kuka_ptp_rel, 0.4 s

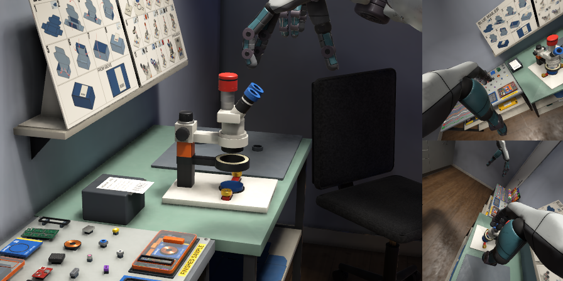R joints 117 49 -61 111 109 -80 -15, 619 -93 409, 0 0 -100, 17 99 0, 75, tips 22 10 153, 34 105 154, 9 106 154. L joints 95 88 -35 123 85 -86 35, 567 445 426, 0 0 -100, -100 0 0, 119, tips 22 14 152, 30 -130 154, 6 -130 154. Torso joints 413. Base. Camera 436 1715 662, 21 -93 -30, -98 -22 1

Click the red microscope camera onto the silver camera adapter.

END
